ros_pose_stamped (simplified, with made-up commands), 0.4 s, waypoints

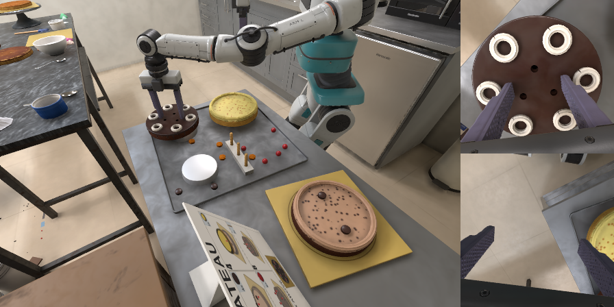R 372 -15 218, 0 0 -100, 0 100 0, 128. L 635 319 69, 0 0 -100, -100 2 0, 72. Base. Camera 332 985 545, 9 -70 -71, -100 -8 -5
right_pose: {position: {x: 0.3725, y: -0.0153, z: 0.2179}, orientation: {x: 0.000, y: -1.000, z: 0.000, w: 0.000}}
right_gripper: {position: 0.1280}
left_pose: {position: {x: 0.6354, y: 0.3190, z: 0.0689}, orientation: {x: 0.699, y: -0.715, z: 0.001, w: 0.001}}
left_gripper: {position: 0.0719}
base: {forward: 0.0000, left: 0.0000, turn_left: 0.000}

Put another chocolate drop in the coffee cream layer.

left_pose: {position: {x: 0.6234, y: 0.3356, z: 0.1018}, orientation: {x: 0.714, y: -0.700, z: 0.001, w: 0.001}}
left_gripper: {position: 0.0379}
base: {forward: -0.0001, left: -0.0001, turn_left: 0.000}
